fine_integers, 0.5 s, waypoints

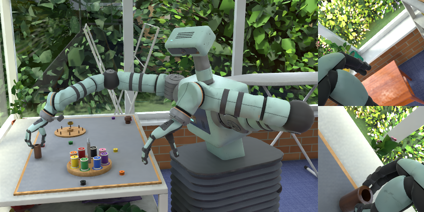R 735 -283 70, 0 0 -100, 100 0 0, 24, tips 12 19 104, 20 56 106, 5 55 106. L 452 359 212, 0 0 -100, -100 0 0, 81, tips 13 10 103, 18 -89 104, 3 -90 105. Base. Camera 871 1299 634, -39 -89 -25, -92 40 0
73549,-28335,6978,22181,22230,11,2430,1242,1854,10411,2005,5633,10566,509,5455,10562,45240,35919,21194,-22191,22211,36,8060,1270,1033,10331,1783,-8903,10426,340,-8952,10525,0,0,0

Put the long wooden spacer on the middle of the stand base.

68488,-23400,13879,19789,24499,52,663,1351,3298,10158,1899,4804,10392,512,5027,10332,45232,35935,21198,-22224,22232,-28,8060,1267,1033,10331,1783,-8903,10426,341,-8952,10525,-4,2,4
